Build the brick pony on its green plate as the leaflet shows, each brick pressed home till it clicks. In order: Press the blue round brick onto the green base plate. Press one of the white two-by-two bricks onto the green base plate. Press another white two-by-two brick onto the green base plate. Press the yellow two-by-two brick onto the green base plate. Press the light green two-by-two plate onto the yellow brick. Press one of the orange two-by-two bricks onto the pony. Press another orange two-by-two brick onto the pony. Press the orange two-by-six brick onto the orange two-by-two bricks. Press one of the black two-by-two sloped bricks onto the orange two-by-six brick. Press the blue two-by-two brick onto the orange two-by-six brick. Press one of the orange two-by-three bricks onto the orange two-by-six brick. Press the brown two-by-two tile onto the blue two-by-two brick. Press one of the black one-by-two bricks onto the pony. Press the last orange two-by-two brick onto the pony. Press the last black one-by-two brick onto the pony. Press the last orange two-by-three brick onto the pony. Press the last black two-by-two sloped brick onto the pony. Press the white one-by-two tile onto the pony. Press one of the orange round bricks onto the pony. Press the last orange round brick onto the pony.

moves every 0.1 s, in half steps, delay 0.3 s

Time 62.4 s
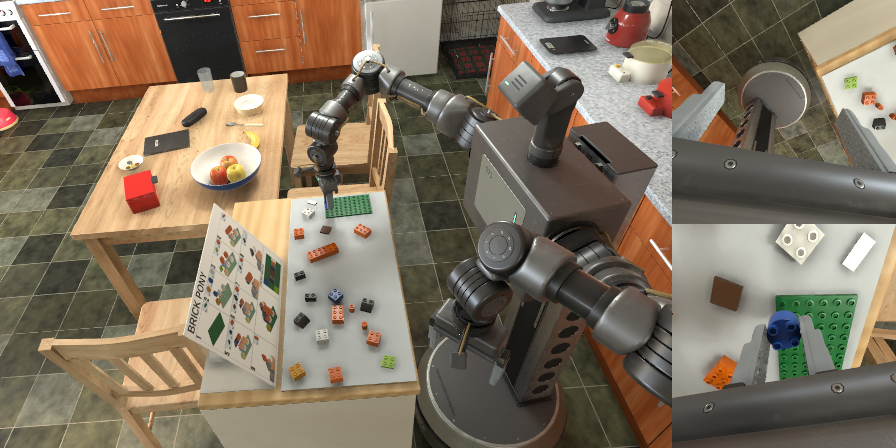C544 R477753540500600500476500597030e516660579 L545697359500600500423500564110e590624316

R498532527501512502500
R497528510
R498520501
R500508497500500500500
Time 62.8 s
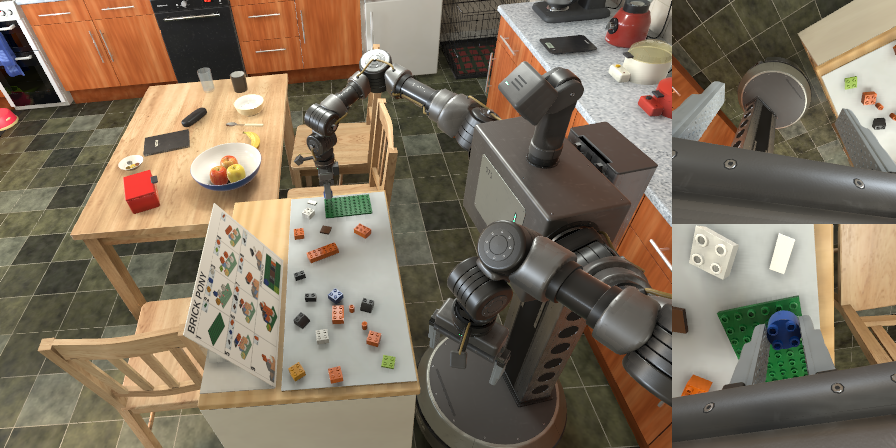C544 R476757555500600499492501600030e522663587 L545696359500600500423500564110e591624316

R502502499
hold
hold
R500504500
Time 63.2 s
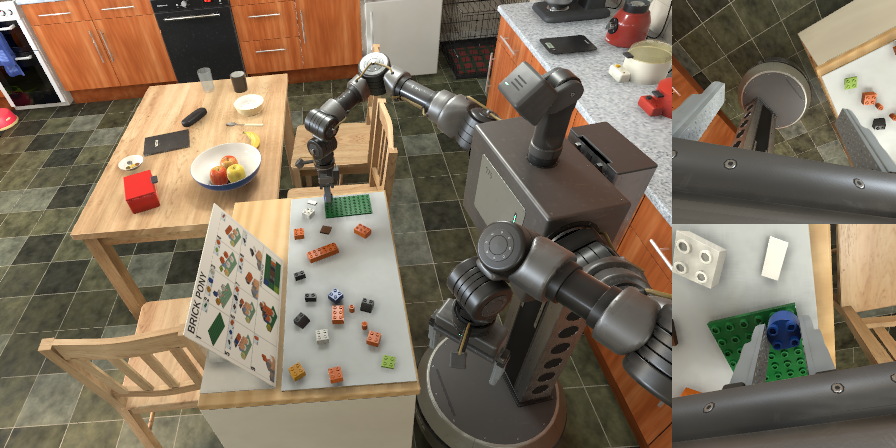C544 R476761555500600500494500600030e521666587 L545696359500600500423500564110e591624316

R502506499
R502506499
R500506500
R500510500
R500512500
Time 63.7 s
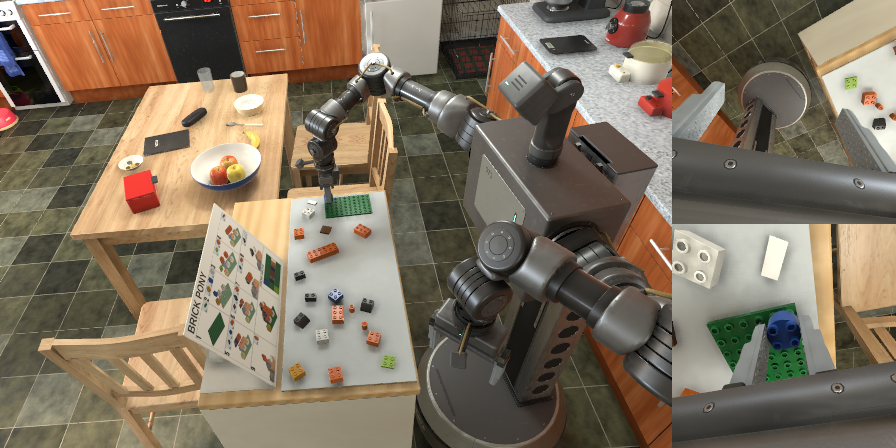C544 R476761555500600500494500600030e521666587 L545696359500600500423500564110e591624316

R500518500e500516503
R500522500e500522503
R500520500e498518501
hold
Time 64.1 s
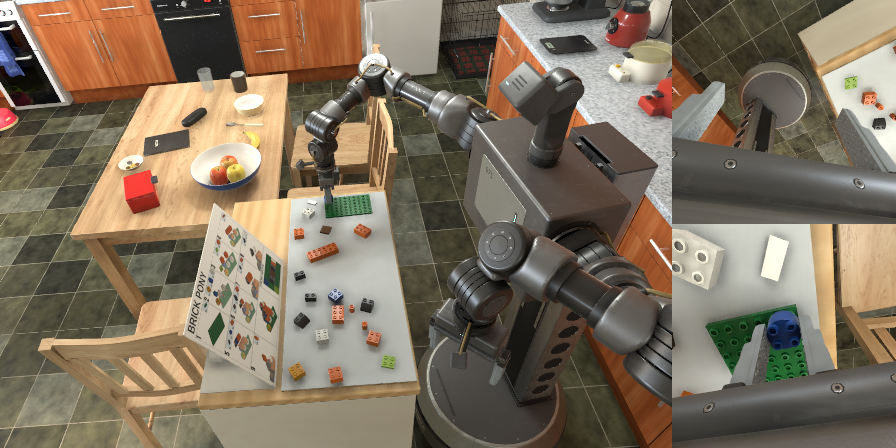C544 R476762555499600500494500600030e521667586 L545696358500600500423500564110e590624316

hold
hold
hold
R500510500
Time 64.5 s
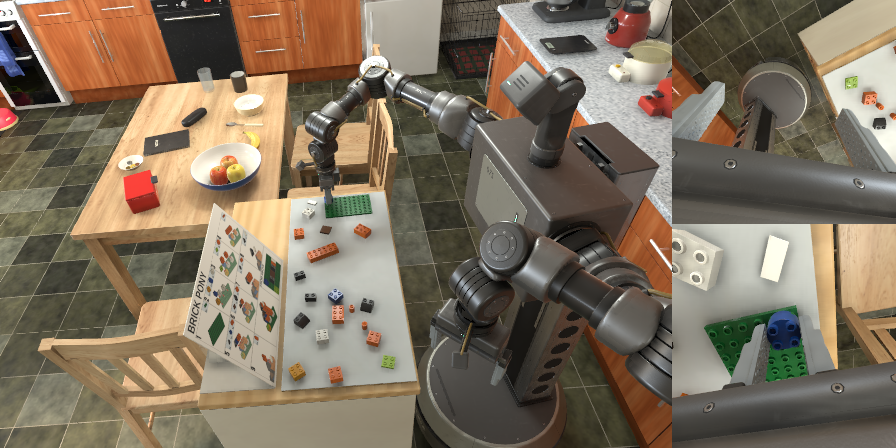C544 R476763555499600500494500600030e521669587 L545696358500600500423500564110e590624316

R500504500499500498511
R500502500
hold
hold
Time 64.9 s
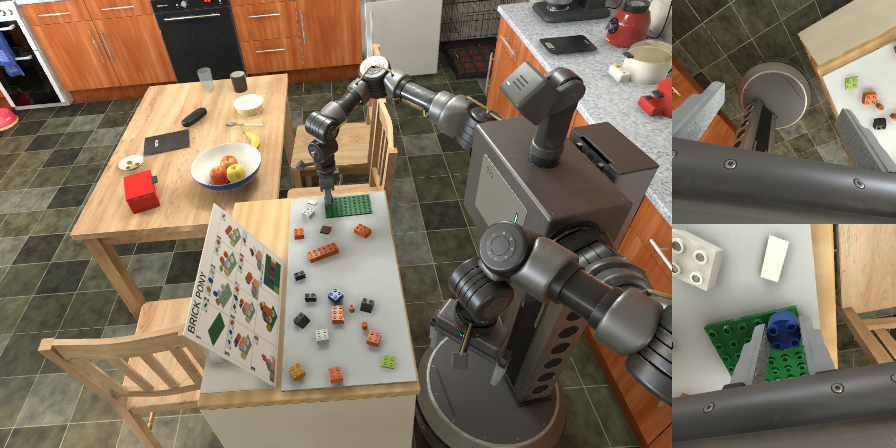C544 R476763555499600500494500600030e521669587 L545697358500600500423500564110e590624316

hold
hold
hold
R500480500
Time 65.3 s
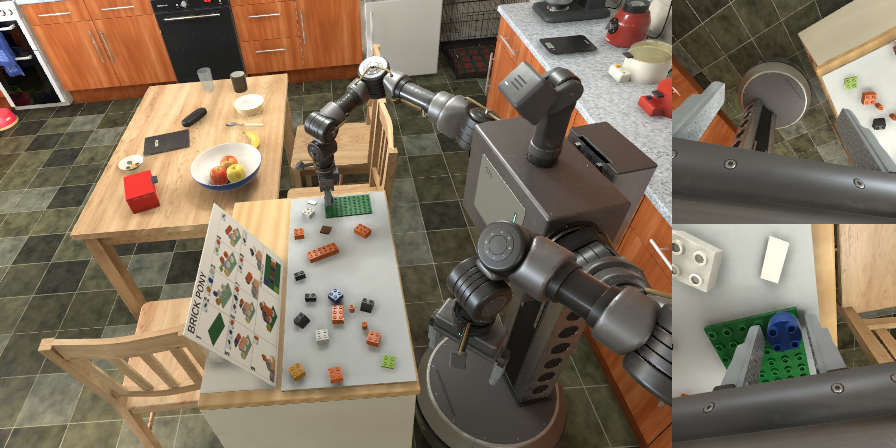C544 R476763555500600500494500600041e521669587 L545696359500600500423500564110e591624316

R499460498500504500500
R491452492500516500500
R481458482500530500500
R470470473500536500500
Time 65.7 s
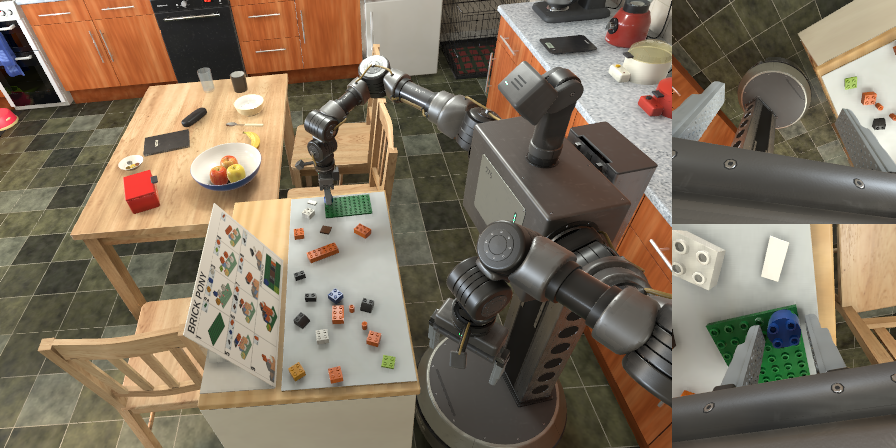C544 R476761555500600500494500600041e521668587 L545696359500600500423500564110e591624316

R462484469499538498500
R458494467499538498500
R458500464500538500500
R458504464501538502500
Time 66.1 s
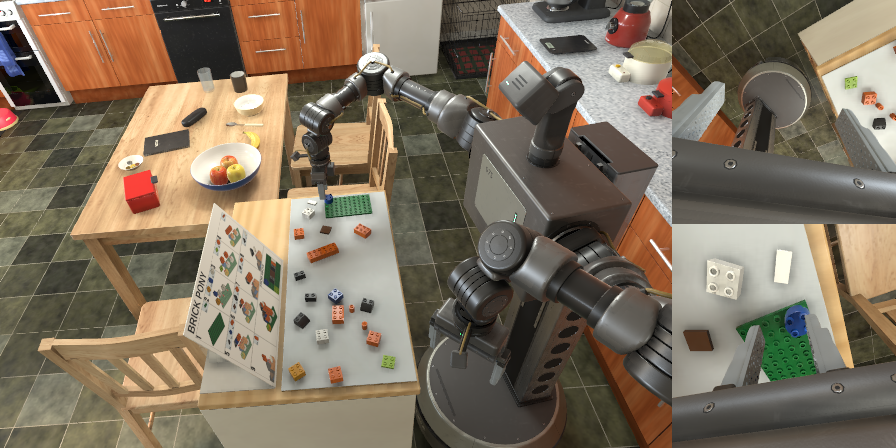C544 R471753551499600500515500599041e520665585 L545696359500600500423500564110e590624316

R462510466500538500500
R467520472500536500500
R476528481500532500500
R487526490500520500500
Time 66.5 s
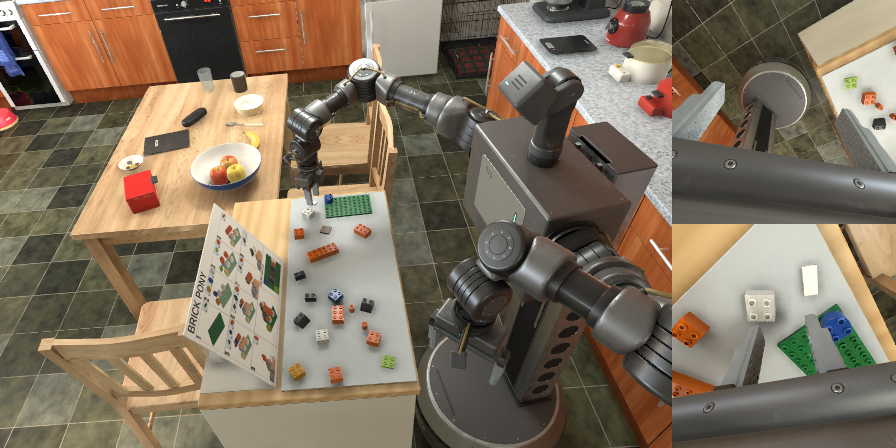C544 R463753544500600500541500591041e512665576 L545696359500600500423500564110e590624316

R495518496500510500500
hold
hold
hold
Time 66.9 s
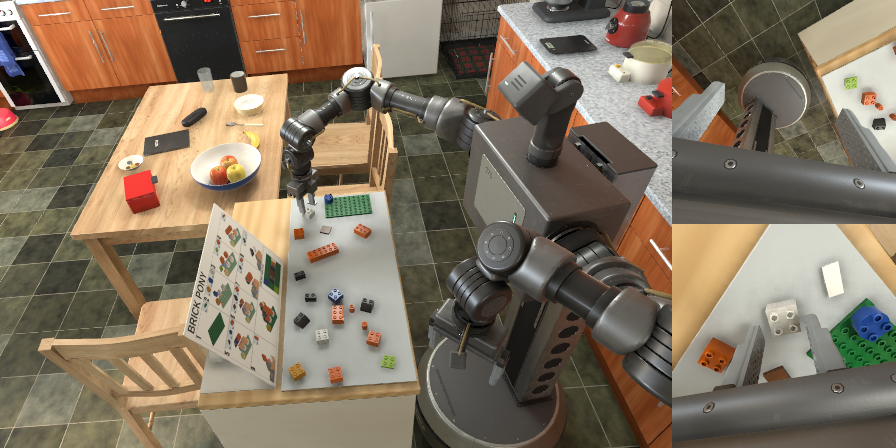C544 R458758540500600500557500582041e507668570 L545697359500600500423500564110e590624316

R503510500
R503520500e499504498
R503524500
R500522500
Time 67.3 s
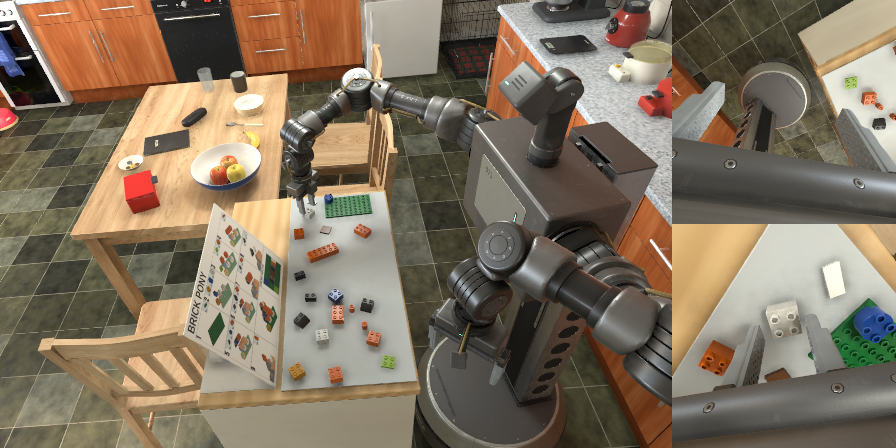C544 R458759540500600500558500581041e507669570 L545696359500600500423500564110e590624316

R500516500
R500510500
hold
hold
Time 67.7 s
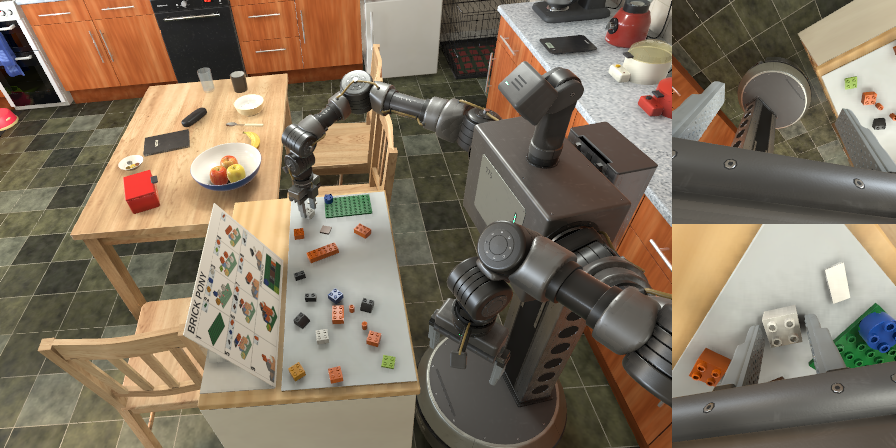C544 R459764540500600500558500581041e507671570 L545696359500600500423500564110e591624316

R500500500500500500460
hold
hold
hold
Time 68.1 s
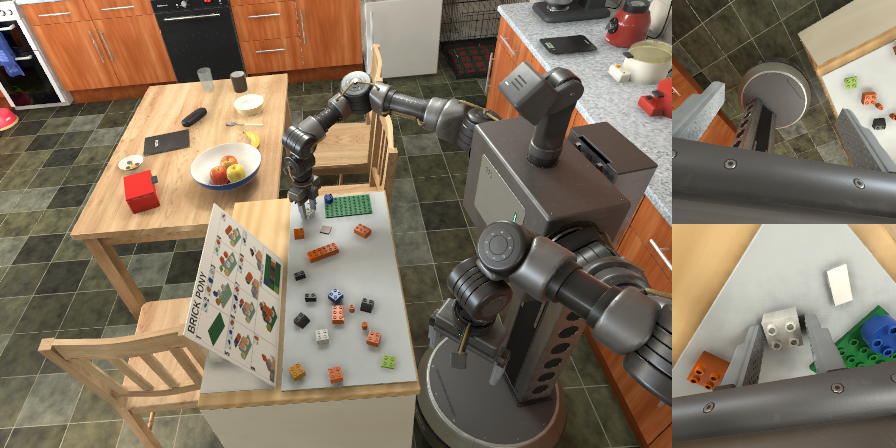C544 R459764540500600500558500581041e507671569 L545696359500600500423500564110e591624316

hold
hold
R503478500500492500500
R511458502500484500500
R528448507500474500500
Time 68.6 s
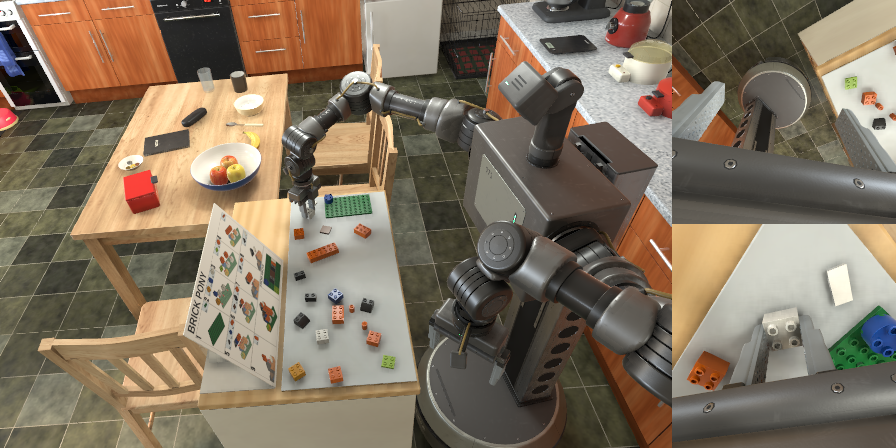C544 R458765540500600500558500581031e507672569 L545696359500600500423500564110e591624316

R547456512500466500500
R559468516500462500500
R569480518500460500500
R570492517500460500500
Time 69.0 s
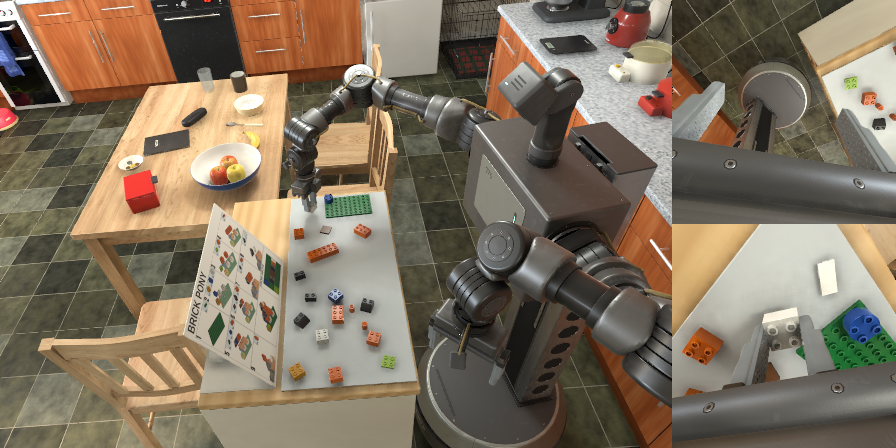C544 R462757541500600500547500588031e509667572 L545697358500600500423500564110e590624316

R570498517499462498500e544494545
R570506517499462498500
R566514515502464499500
R548528511502470499500
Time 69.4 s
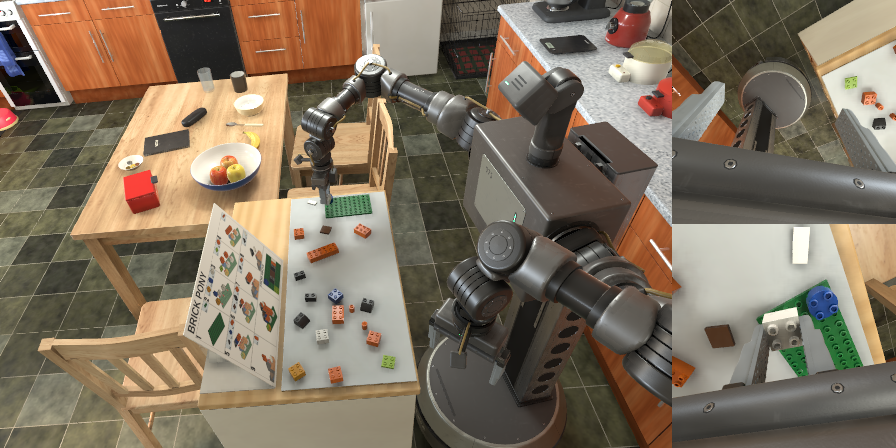C544 R476753545499600500520500598031e517665582 L545696359500600500423500564110e590624316

R526536508500478500500
R511532504
R503520500500496500500
hold
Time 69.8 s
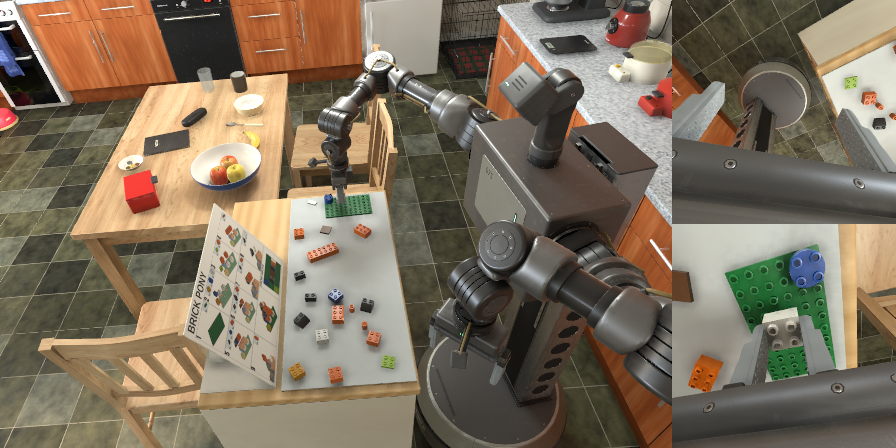C544 R488757548500600500496500600031e525666590 L545696359500600500423500564110e591624316

R499502498
hold
hold
hold
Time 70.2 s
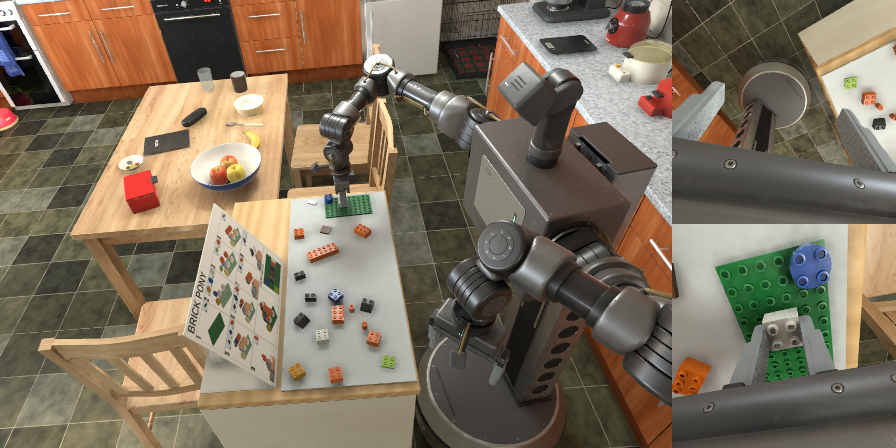C544 R488761548500600500493500600031e525669590 L545696359500600500423500564110e591624316

R500502500
R500504500500502500500
R500506500
R500508500
R501510502
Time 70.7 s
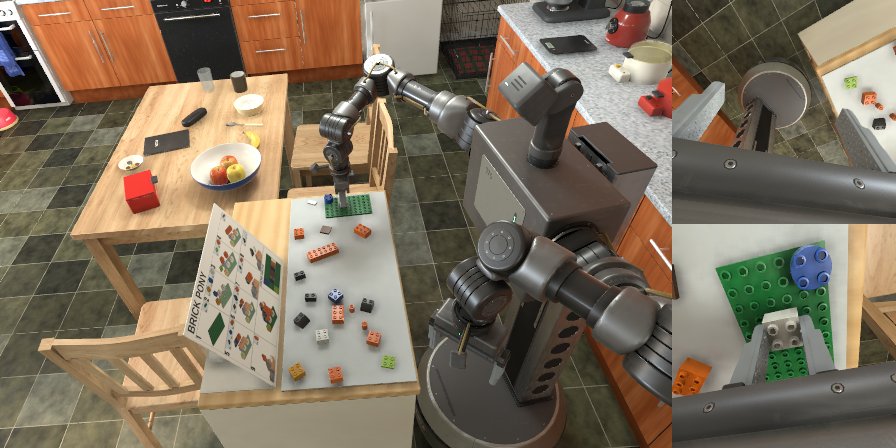C544 R488761548500600500493500600031e525669590 L545696359500600500423500564110e591624316

R501512502
R501518502
R501522502
R501518502
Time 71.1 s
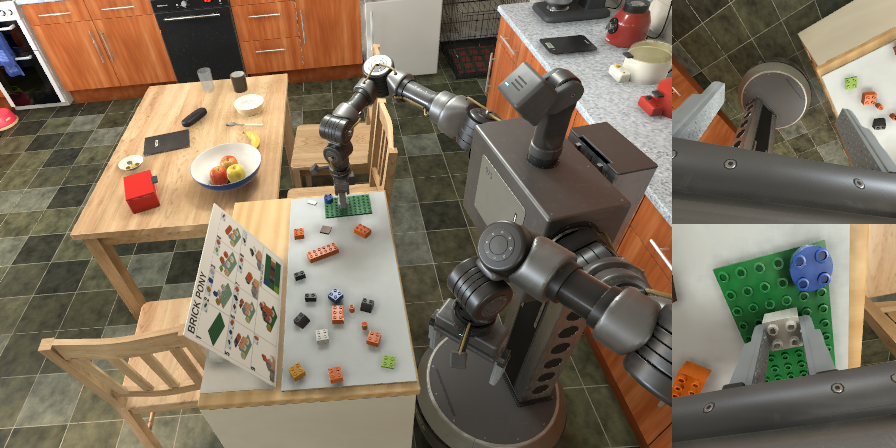C544 R488762548500600500494500600031e524669590 L545696358500600500423500564110e591624316

hold
hold
R501510502
R501502502500500500511
hold
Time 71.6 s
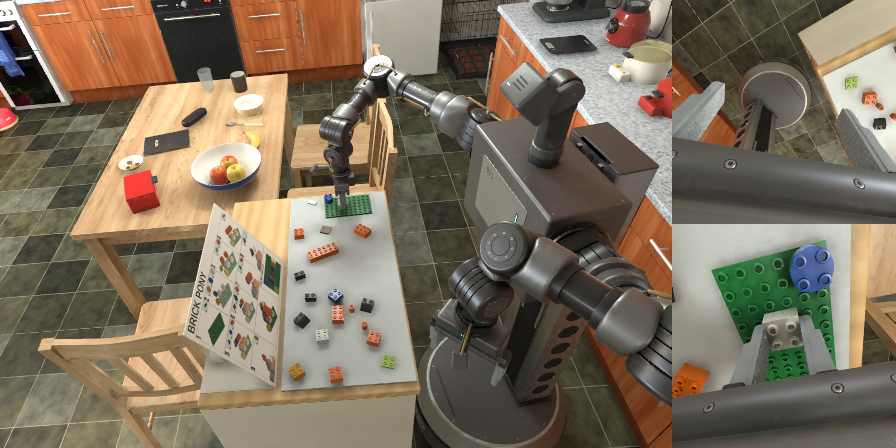C544 R488763548500600500494500600031e524670590 L545697358500600500423500564110e591624316

hold
hold
hold
hold
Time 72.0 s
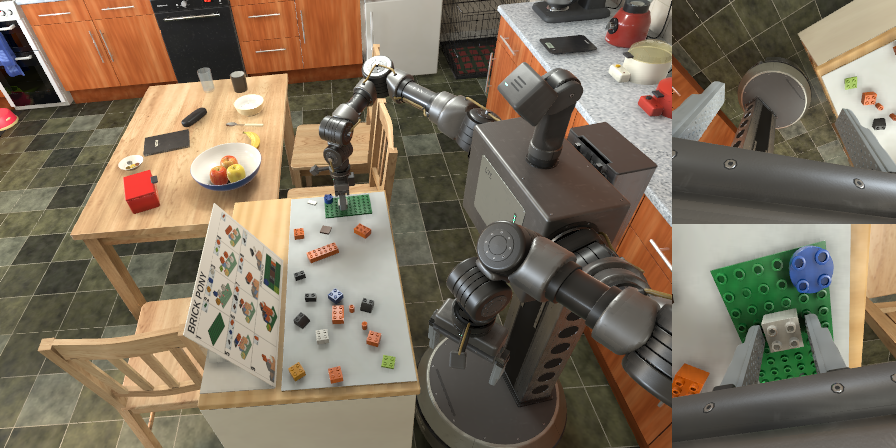C544 R488763548500600500494500600042e524670590 L545697359500600500423500564110e591624316

hold
R500478500
R499458496
R497452480
R496462458e479474478
